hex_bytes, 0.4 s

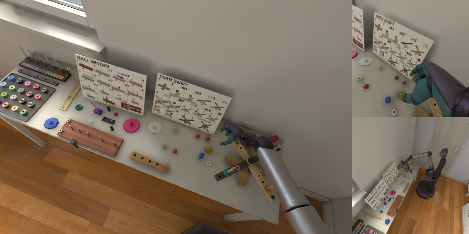R 314 828 383, -39 92 1, 7 2 100, 35, tips 15 12 124, 15 81 125, 6 44 74, -10 40 66, -22 39 59. Base. Camera 1058, 9 86 50, 100 -10 0

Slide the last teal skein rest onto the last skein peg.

88B7A7848800800800A1F800800800800800800800800800800800800800800800800800800
